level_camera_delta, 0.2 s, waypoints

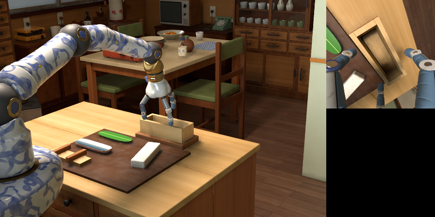R -18 589 1642, 13 98 18, 99 -11 -12, 121, tips 0 -68 147, 60 34 147, -59 34 147. Base. Camera 696, -1 33 95, 100 3 0

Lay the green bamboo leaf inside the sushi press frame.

R499500500500500500499t500500500i500501500m500500500 B500500500
